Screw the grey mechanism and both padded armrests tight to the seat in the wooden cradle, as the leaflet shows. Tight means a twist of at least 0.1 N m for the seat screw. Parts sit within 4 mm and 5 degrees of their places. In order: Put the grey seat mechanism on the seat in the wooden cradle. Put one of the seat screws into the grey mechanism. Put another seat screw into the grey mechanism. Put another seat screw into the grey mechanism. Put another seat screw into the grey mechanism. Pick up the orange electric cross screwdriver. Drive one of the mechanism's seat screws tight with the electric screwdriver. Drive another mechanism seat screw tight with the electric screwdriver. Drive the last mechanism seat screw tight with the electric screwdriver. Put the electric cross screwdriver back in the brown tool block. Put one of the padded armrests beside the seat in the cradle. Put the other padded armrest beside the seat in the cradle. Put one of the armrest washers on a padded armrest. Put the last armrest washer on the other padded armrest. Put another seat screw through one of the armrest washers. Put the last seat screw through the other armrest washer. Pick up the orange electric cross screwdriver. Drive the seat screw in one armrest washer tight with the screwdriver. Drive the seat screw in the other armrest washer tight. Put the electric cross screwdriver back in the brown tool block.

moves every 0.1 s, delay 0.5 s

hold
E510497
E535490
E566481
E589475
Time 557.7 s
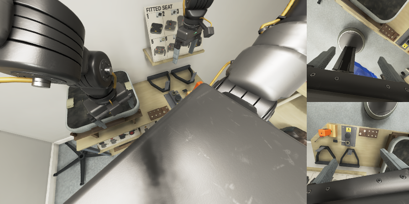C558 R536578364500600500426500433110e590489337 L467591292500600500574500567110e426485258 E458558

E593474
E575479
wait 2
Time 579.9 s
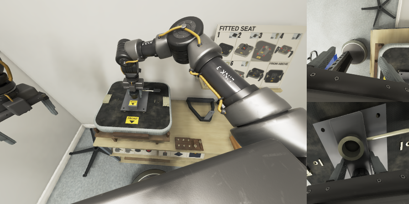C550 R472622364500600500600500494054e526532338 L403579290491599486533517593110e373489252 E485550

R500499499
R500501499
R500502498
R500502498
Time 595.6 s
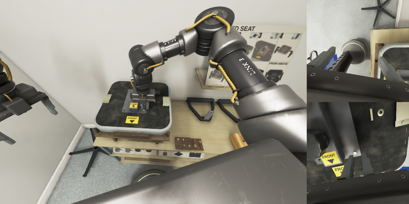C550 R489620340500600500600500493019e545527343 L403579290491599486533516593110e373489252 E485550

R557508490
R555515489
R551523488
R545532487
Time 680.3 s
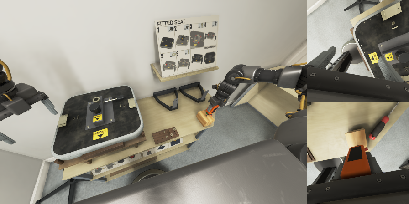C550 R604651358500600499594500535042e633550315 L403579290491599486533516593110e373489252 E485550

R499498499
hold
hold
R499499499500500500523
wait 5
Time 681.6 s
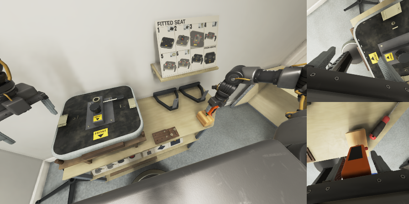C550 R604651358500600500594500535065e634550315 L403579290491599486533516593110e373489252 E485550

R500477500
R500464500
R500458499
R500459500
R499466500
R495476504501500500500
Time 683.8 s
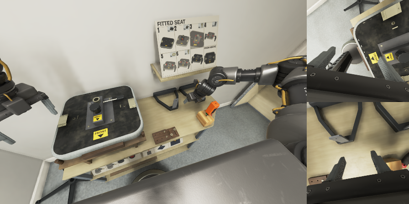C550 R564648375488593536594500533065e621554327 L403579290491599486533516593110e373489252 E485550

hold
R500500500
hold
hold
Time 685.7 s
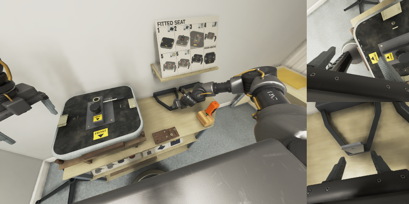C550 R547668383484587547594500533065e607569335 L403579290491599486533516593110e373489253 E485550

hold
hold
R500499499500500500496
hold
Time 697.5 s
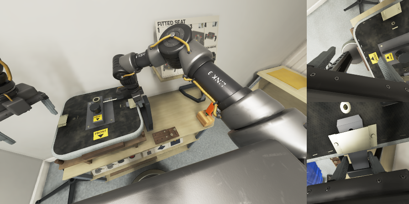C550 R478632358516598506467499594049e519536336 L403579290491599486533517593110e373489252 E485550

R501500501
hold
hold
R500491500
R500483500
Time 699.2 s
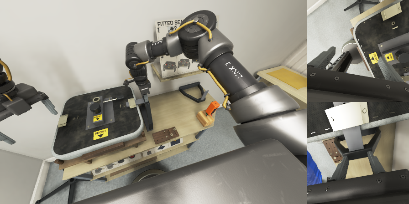C550 R489624363507600503467500594049e536529342 L403579290491599486533516593110e373489252 E485550

R493510497
R492505497
R491501497
R491500497
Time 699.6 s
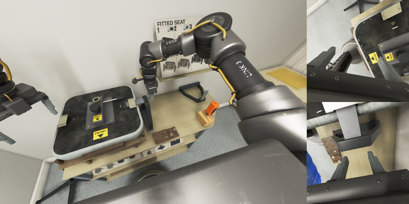C550 R496626366501600500467500594049e547531345 L403579290491599486533516593110e373489252 E485550

R490500496
R488500495
R487500494
R487500494
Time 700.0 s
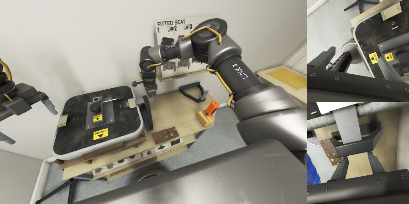C550 R494631365500600500467500594049e546535345 L403579290491599486533516593110e373489252 E485550

R487500495
R488500495
R489500496
R491500496
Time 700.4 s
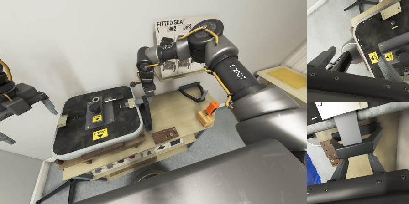C550 R491631364500600500467500594050e542535344 L403579290490599486533517593110e372489252 E485550

hold
hold
hold
R500492499
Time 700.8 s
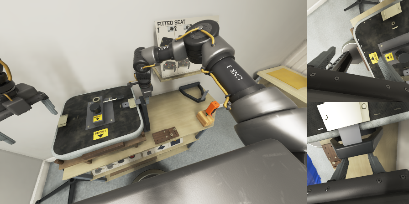C550 R487631363500600500467500594050e540535344 L403579290491599486533516593110e373489252 E485550

R502484500
R506477501500501501500
R513476500499503501500
R525479497499507502500
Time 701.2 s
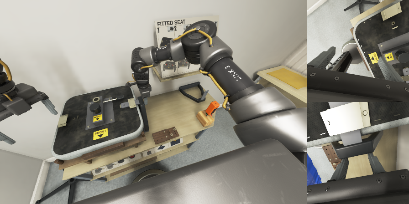C550 R485631362500600500467500594050e538535344 L403579290491599486533517593110e373489252 E485550

R538482494499512504515
R547488492499517506500
R553494492498520507500e570498501
R553499494498520507500
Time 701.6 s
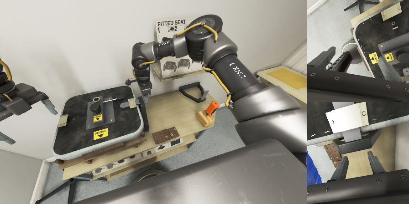C550 R487625363500600500468500595049e541532343 L403579290491599486533516593110e373489252 E485550

R552502497499520506500
R552506503500520506500
R554509509500520507500
R555511515501520507500
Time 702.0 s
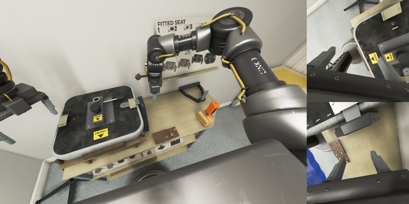C550 R502618360494600500485499599064e558528345 L403579290491599486533516593110e373489252 E485550

R556512519501520506500
R556514522502519506500
R556514524502519506500e547515475
R555514524503518506500
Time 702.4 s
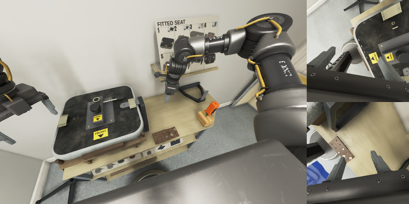C550 R522620360485599502512500599064e585530343 L403579290491599486533516593110e373489253 E485550

R555513524503518505500
R557514523503518504500
R557515522504517504500
R556516522504517504500
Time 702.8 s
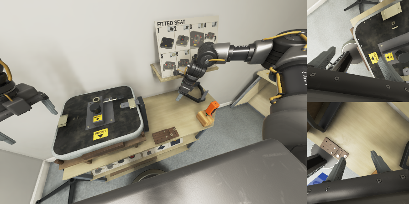C550 R544625368477597509538501593064e608537335 L403579290491599486533516593110e373489252 E485550

R555518523504517504500
R554520524504517504500e517512483
R553524525505516504500e512512487
R550527525505516503500
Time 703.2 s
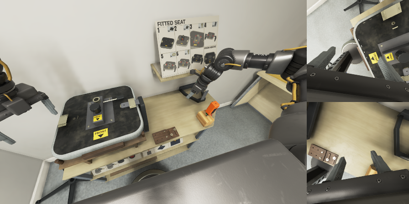C550 R566630377474595518559501581064e623543325 L403579290491599486533516593110e373489252 E485550

R549531525505516503500
R545535524505515502500
R542537523505514502500
R534535521504512501500
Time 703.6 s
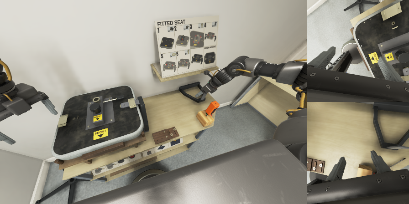C550 R587638386474592529576501565064e632549316 L403579290491599486533516593110e373489252 E485550

R527531517504510501500
R518524513503508501500
R511517508502505501500
R504509505
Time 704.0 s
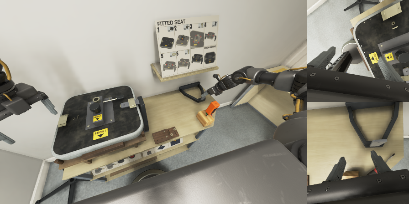C550 R606650396477589539587501549064e634555315 L403578290491599486533516593110e373489252 E485550

R501504501501501500500
hold
hold
hold
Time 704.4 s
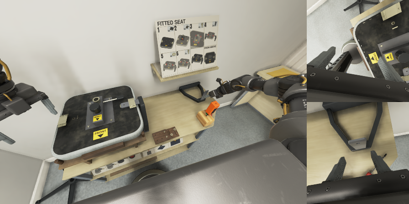C550 R616661402481587545593501537064e630564317 L403578290491599486533516593110e373489252 E485550

hold
R498508506
R496517512500501500500
R493526516
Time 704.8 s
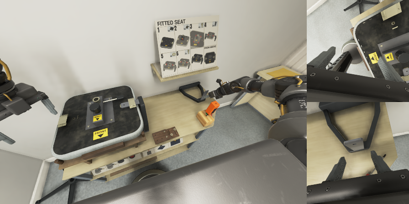C550 R617663402482587547593501536064e630566318 L403578290491599486533516593110e373489252 E485550

R493529517
R494526514500500499500
R496520511
R498514509
R498512507
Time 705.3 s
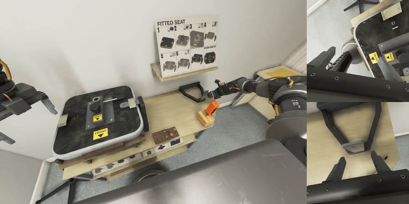C550 R616667406482587547594501535064e627568321 L403578290491599486533516593110e373489253 E485550

R499508504
hold
R500500500
R500499499500500500496
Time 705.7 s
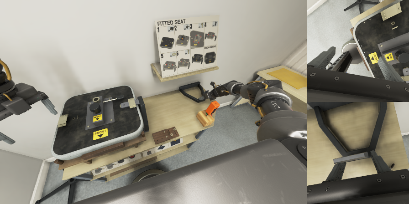C550 R614676411483587546594500535064e617578326 L403578290491599486533516593110e373489252 E485550

R500499500
hold
R499500500500500500496
hold
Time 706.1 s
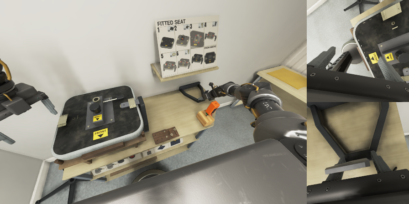C550 R614679412483587546594500535064e612582328 L403578290491599486533516593110e373489252 E485550

R500500500500500500496
hold
R500500500500500500496
hold
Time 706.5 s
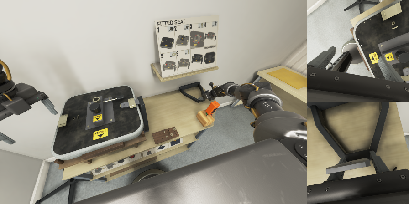C550 R614679412483587546594500535056e612582328 L403578290491599486533516593110e373489252 E485550

R500500500500500500496
hold
R500500499500500500496
hold
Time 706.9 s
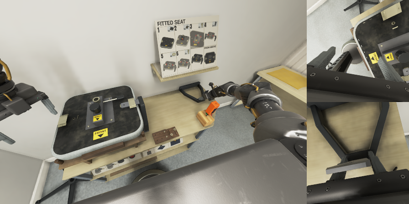C550 R613679412483587546594500535048e612582328 L403578290491599486533516593110e373489252 E485550

R500499500500500500496
hold
R500499500500500500496
hold
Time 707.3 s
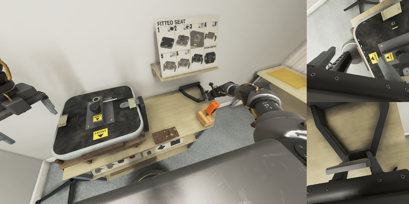C550 R614679412483587546594500535041e612582328 L403578290491599486533516593110e373489252 E485550

hold
R500491498
R501482495
R503470492
R504462489502500501500
R505458488
R505457488502500501505
R505458487501499500505
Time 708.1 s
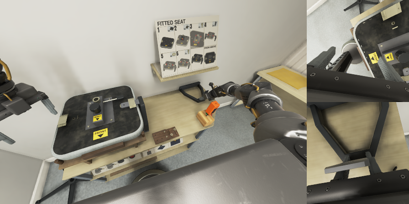C550 R614678412483587546594500535040e613581328 L403578290491599486533517593110e373489252 E485550

R504458488e522470482
R504459488
R504460488501500500500
R504465488498500499500
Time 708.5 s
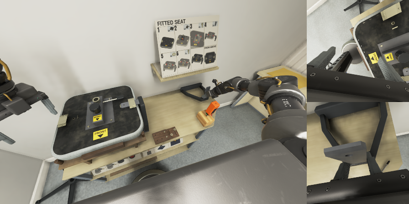C550 R615666408483587546594500534040e623569323 L403578290491599486533517593110e373489252 E485550

R502469491494500498500
R502476493491499497500
R501482495489500496500
R501481496489500496500
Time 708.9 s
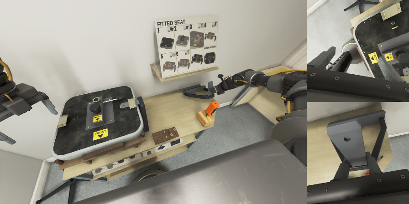C550 R617651403483587546594500535040e632559316 L403579290491599486533517593110e373490252 E485550

R500477497490500496500
R500475497494500497500
R500477497497500498500
R500485498
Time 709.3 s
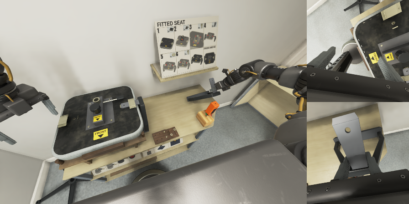C550 R618640399485591539594500535039e633553315 L403579290491599486533517593110e373490253 E485550

R499492500
hold
hold
hold
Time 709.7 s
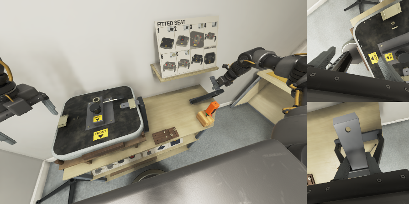C550 R619633398490596526594500535040e628547320 L403579290491599486533517593110e373490252 E485550

hold
hold
R499496498
hold
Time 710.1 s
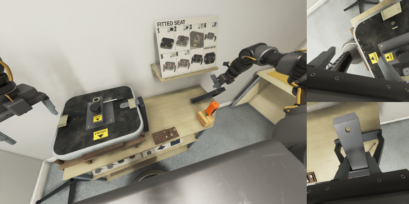C550 R619630398491596525594500535040e628546320 L403579290491599486533517593110e373490252 E485550

R499497498501500501500
hold
hold
hold
R498491491500502500490
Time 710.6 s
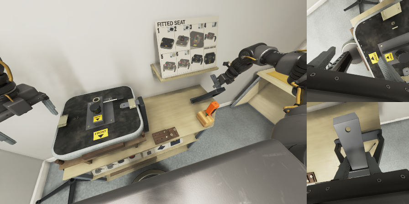C550 R619630397491596525594500535040e628546320 L403579290491599486533517593110e373490252 E485550

R496484482500505499500
R494473473498510499500
R492465470497514500500
R491460473496517501500
